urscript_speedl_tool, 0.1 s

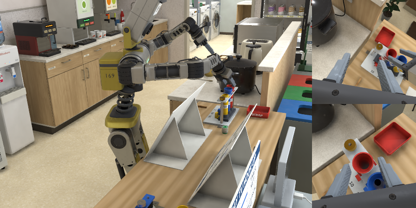R 391 610 1804, 51 76 40, 62 0 -78, 53. L 309 457 1953, 64 77 -3, -4 0 -100, 53. Base. Camera 804, -1 37 93, 100 4 0

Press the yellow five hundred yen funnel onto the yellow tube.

speedl(in_tool([-0.035, 0.152, -0.163, -0.22, -0.06, 0.23]), a=5) # right
rq_move(92) # right
speedl(in_tool([0.000, 0.000, 0.000, 0.00, 0.00, 0.00]), a=5) # left
rq_move(132) # left
set_base([0.000, 0.000, 0.00])
